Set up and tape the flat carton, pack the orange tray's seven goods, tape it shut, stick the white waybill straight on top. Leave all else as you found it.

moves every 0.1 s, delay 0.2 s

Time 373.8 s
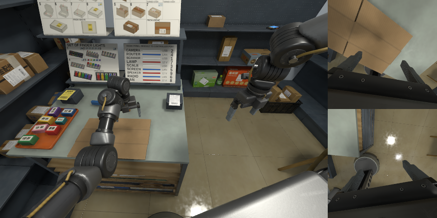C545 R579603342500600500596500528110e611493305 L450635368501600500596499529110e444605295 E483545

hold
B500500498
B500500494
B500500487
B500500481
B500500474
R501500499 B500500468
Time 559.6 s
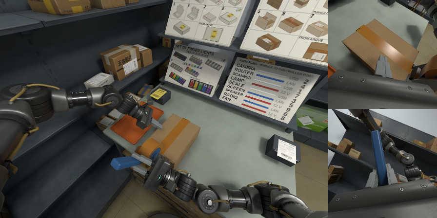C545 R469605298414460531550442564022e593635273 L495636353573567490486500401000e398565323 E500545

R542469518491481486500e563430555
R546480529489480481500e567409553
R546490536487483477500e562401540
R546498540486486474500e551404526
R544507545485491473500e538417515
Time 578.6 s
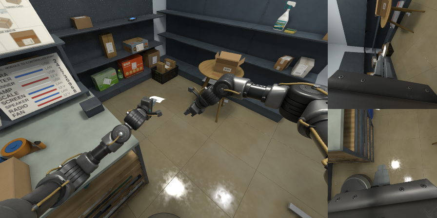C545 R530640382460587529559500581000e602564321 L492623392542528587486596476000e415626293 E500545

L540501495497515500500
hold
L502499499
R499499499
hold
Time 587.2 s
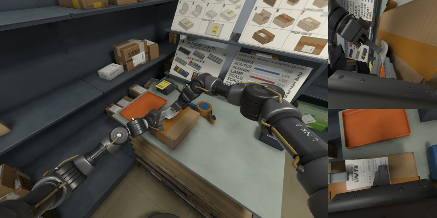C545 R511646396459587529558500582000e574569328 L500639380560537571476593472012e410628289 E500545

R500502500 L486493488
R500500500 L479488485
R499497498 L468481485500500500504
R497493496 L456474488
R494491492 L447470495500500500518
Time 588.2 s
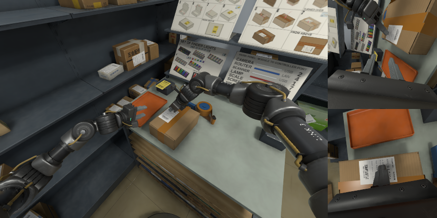C545 R507643391459587529558500582000e577567328 L468622375560537571476593472040e380615284 E500545

R498510497
R500506499 L500500500
R495499494
R487491484
R483490480
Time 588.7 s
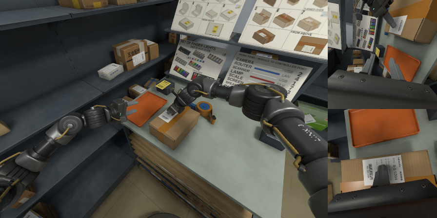C545 R505646389459587529558500582000e576569328 L461619377560537571476593472040e377612284 E500545

R487496484
R492505490
R496509496 L501500500
R499509499
hold
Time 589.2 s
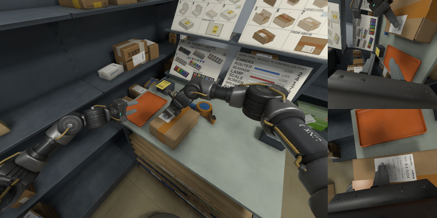C545 R499645382459587529558500582000e576569328 L461619377560537571476593472040e377612284 E500545

hold
hold
hold
R507482497500500500500
R515462494501500501521
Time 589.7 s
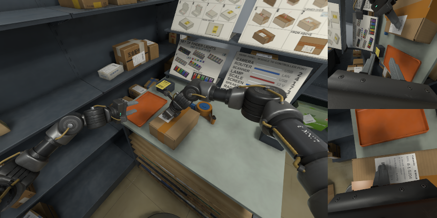C545 R499646382459586529558500582000e576570327 L461619377560537571476593472040e377612284 E500545

R528453490503500504500e545474494
R538461484504500506540e556484487
R545466481505500507500e565490479
R546468481505500508540e565494473
R546468481505500509540e564494468
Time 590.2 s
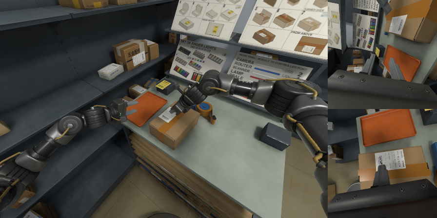C545 R512628376454582534558499581001e598562323 L461619377560537571476593472040e377612284 E500545

R543471481505500508540e556494467
R528480487503500505530
hold
R501499500500499501500
hold
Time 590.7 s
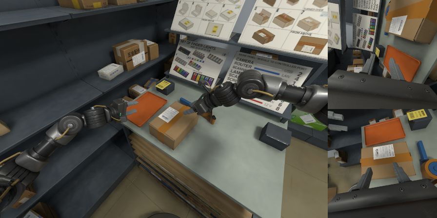C545 R529617369446574539558500581060e619559311 L461619377560537571476593472040e377612285 E500545

hold
hold
hold
hold
R499500500
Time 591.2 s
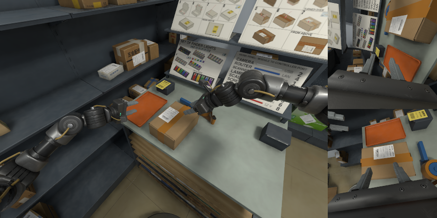C545 R529617369445574539558500582060e620560311 L461619377560537571476593472040e377612284 E500545

hold
hold
hold
hold
hold
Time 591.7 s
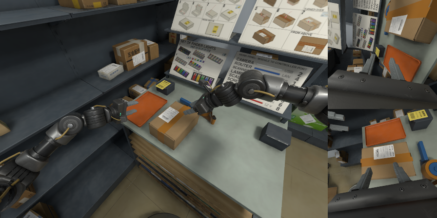C545 R529617368445574539558500582060e620560310 L461620377560537571476593472040e377612284 E500545

hold
hold
hold
hold
hold
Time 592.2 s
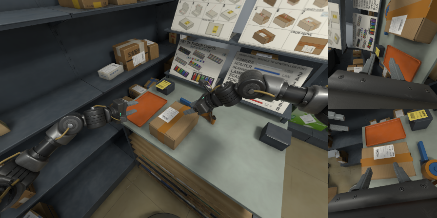C545 R529617368445574539558500582060e620560310 L461620377560537571476593472040e377612284 E500545

hold
hold
hold
hold
hold
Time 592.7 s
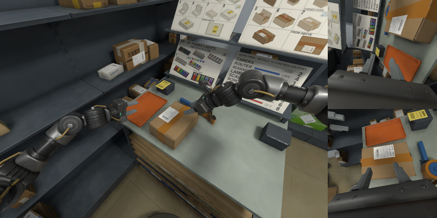C545 R529617368445574539558500582060e620560310 L461620377560537571476593472040e377612284 E500545

done
